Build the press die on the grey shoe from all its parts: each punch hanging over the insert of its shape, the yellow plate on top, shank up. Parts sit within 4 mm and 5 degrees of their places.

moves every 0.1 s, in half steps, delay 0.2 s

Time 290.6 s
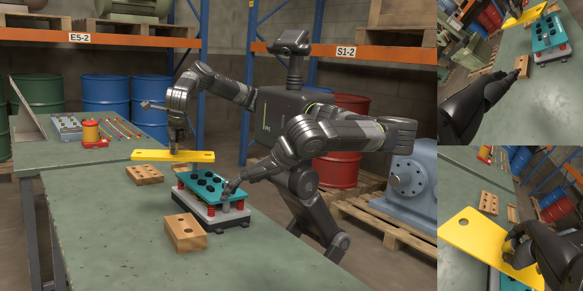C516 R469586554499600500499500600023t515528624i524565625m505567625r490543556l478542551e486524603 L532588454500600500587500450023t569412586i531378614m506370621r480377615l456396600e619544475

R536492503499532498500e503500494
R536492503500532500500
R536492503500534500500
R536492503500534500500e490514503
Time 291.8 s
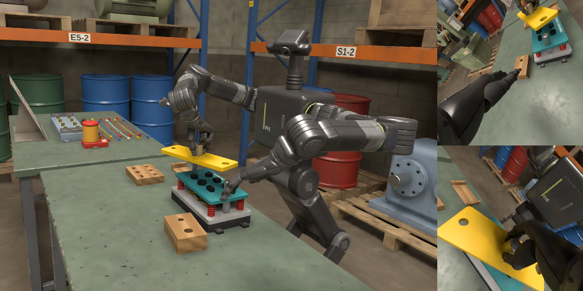C516 R490586554500600501563500577023t515528624i524565625m505567625r490543556l478542551e482528607 L532588454500600500587500450023t569412586i531378614m506370621r480377615l456396600e619544475

R535494502499526498500
R531500504497524499500
R525510505498520501500
R520518503500516500500
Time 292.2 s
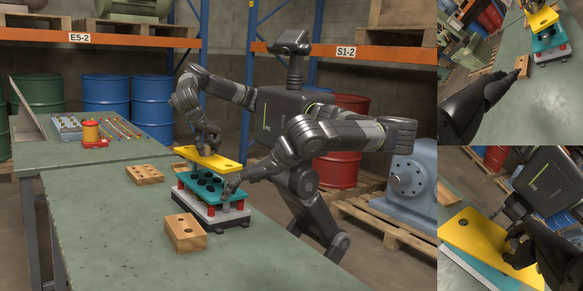C516 R498587554500600500579500561023t515528624i524565625m505567625r490543556l478542551e480527611 L532588454500600500587500450023t569412586i531378614m506370621r480377615l456396600e619544475

R513522502499512498500
R506520503499510498500
R502510504500508500500
hold
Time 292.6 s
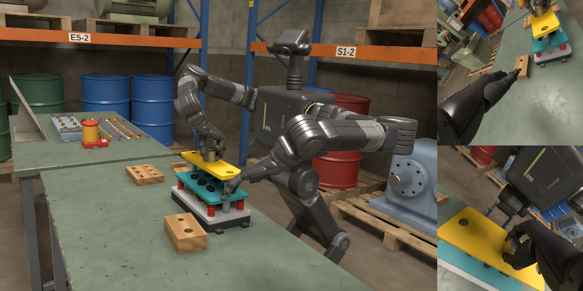C516 R500592553500600500585500553023t515528624i524565625m505567625r490543556l478542551e479528612 L532588454500600500587500450023t569412586i531378614m506370621r480377615l456396600e619544475

R502492504500502500500
hold
hold
hold
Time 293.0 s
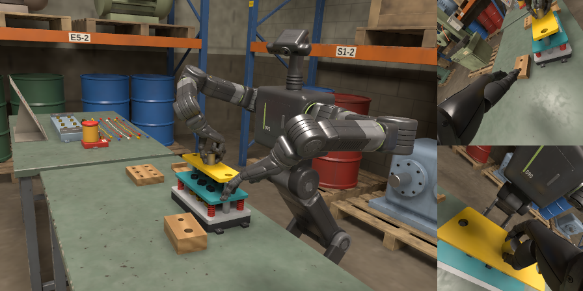C516 R500593554500600501586500551023t515528624i524565625m505567625r490543556l478542551e478529612 L532588454500600500587500450023t569412586i531378614m506370621r480377615l456396600e619544475

R500492504
R499492507
R499496507502500499500
R501498506
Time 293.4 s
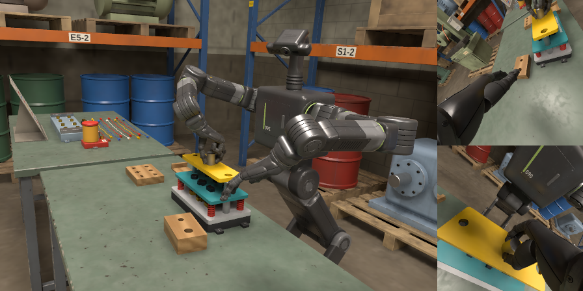C516 R500593554500600501586500551023t515528624i524565625m505567625r490543556l478542551e478530612 L532588454500600500587500450023t569412586i531378614m506370621r480377615l456396600e619544475

R502502504
R502504504
R502504504
R502500504
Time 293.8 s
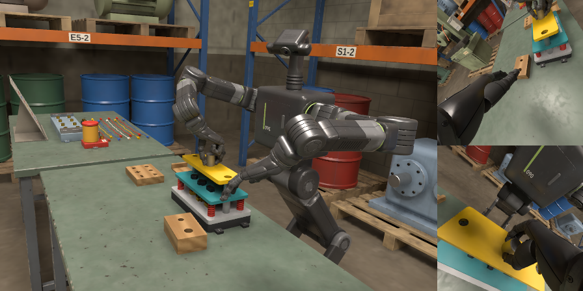C516 R500595554500600502586499550023t515528624i524565625m505567625r490543556l478542551e478530612 L532588454500600500587500450023t569412586i531378614m506370621r480377615l456396600e619544475

hold
hold
hold
hold
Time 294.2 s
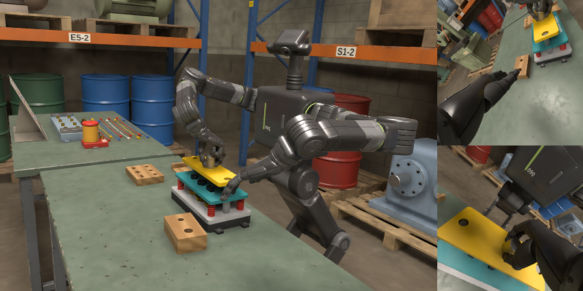C516 R500597554500600502586499551023t515528624i524565625m505567625r490543556l478542551e477531612 L532588454500600500587500450023t569412586i531378614m506370621r480377615l456396600e619544475

Ri497485495m501482492
hold
R500490504
hold
Rm498483492
hold
R502492504
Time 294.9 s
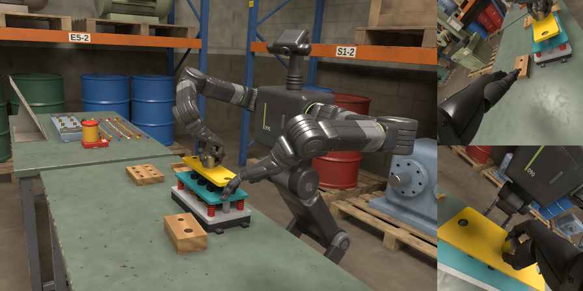C516 R500597554500600502586499550023t515528624i523565625m507567625r490543556l478542551e477531612 L532588454500600500587500450023t569412586i531378614m506370621r480377615l456396600e619544475

R502504504
R502516504
R502522504
R502520504
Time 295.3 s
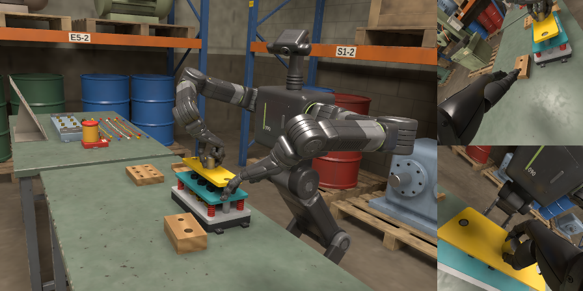C516 R500598554500600502586499550023t515528624i523565625m506567625r490543556l478542551e477532612 L532588454500600500587500450023t569412586i531378614m506370621r480377615l456396600e619544475

R502514504
R502508504
R500504504
R500504504
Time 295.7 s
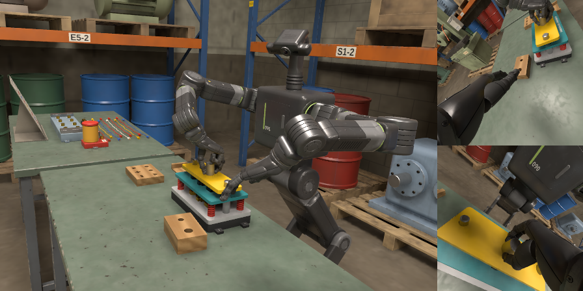C516 R500604554500600502586499551023t515528624i523565625m506567625r490543556l478542551e477535611 L532588454500600500587500450023t569412586i531378614m506370621r480377615l456396600e619544475

hold
hold
hold
R502502504t503525491i498489496m500487494
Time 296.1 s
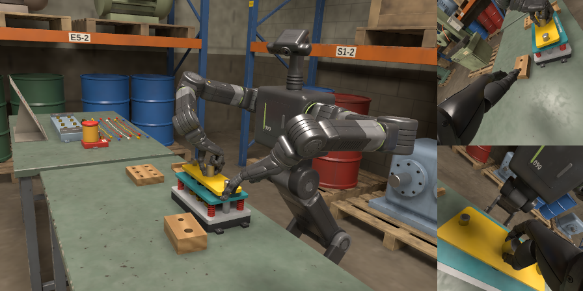C516 R500605554501600502586499551023t515528624i523565625m506567625r490543556l478542551e477536611 L532588454500600500587500450023t569412586i531378614m506370621r480377615l456396600e619544475

Rt501509498i499496499m500495498
R502500504t500499500i500501500m500501500
R501494502t500499500i500501500m500501500
R501472502t500499500i500502500m500502500
R501446502t500499500i500502500m500502500
R502424504t500494500i500506500m500505500r500499501l500499501e510456506
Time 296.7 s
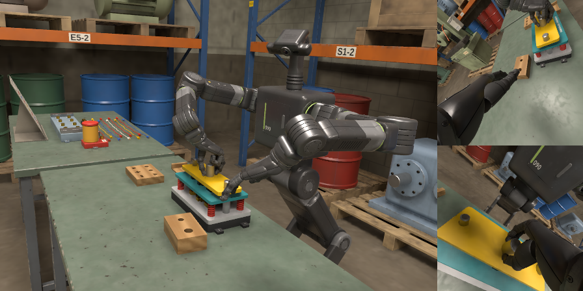C516 R500604554500600502586499551028t514525624i523567625m507569625r490543556l478542551e477536611 L532588454500600500587500450023t569412586i531378614m506370621r480377615l456396600e619544475

R500414504t500489500i500513500m500511500r500500503
R498412510t501485500i500517500m500515500r500499504l501498505
R492416520t501484500i500517500m500516500r500499503l501499504
R481428540i500509500m500509500r500497504
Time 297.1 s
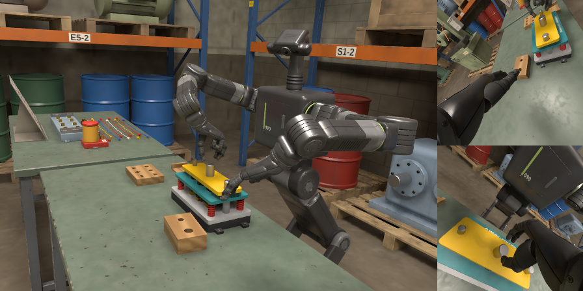C516 R500586555500600501586499551050t515515624i523580625m507580625r490543559l478540553e479526613 L532588454500600500587500450023t569412586i531378614m506370621r480377615l456396600e619544475

R468446555t500494500r500498504l501499503
R468468558
R475484547r500500502l501499503
R487496527r500500502l500500502
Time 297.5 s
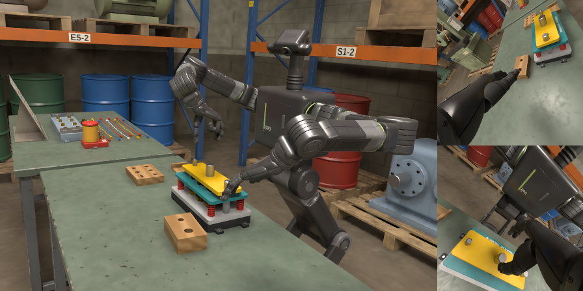C516 R495575563500600501586499550069t515504624i523589625m507589625r490540563l479539557e477521621 L532588454500600500587500450023t569412586i531378614m506370621r480377615l456396600e619544475

Rr500500502
hold
hold
hold
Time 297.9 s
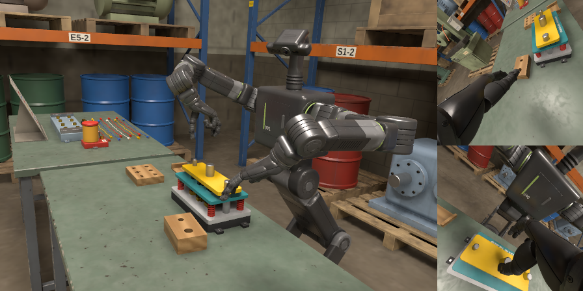C516 R493574567501600501586499551070t515504624i523589625m507589625r490540565l479539559e475520626 L532588454500600500587500450023t569412586i531378614m506370621r480377615l456396600e619544475

hold
hold
hold
hold
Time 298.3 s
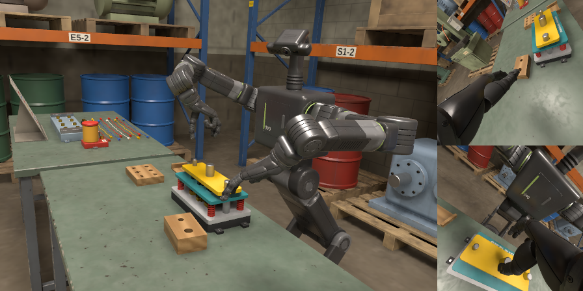C516 R493574567500600502586499551070t515504624i523589625m507589625r490540566l479539559e475520626 L532588454500600500587500450023t569412586i531378614m506370621r480377615l456396600e619544475

hold
hold
hold
hold
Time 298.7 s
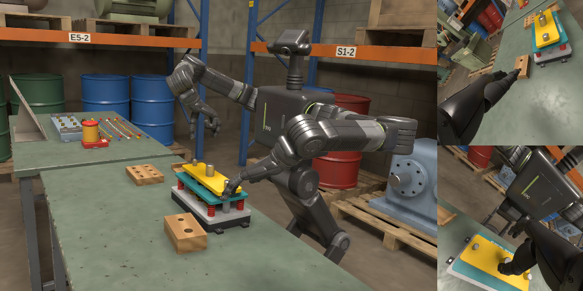C516 R493574567500600502586499551070t515504624i523589625m507589625r490540566l479539559e475520626 L532588454500600500587500450023t569412586i531378614m506370621r480377615l456396600e619544475

hold
hold
hold
hold
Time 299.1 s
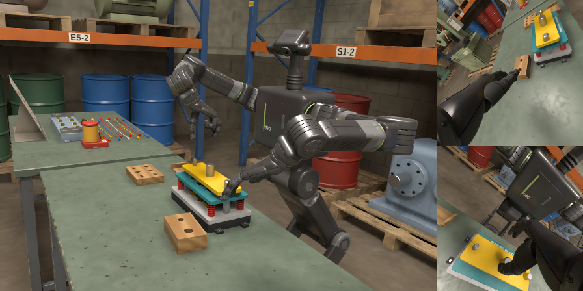C516 R493574567500600502586499551070t515504624i523589625m507589625r490540566l479539559e475520626 L532588454500600500587500450023t569412586i531378614m506370621r480377615l456396600e619544475

done
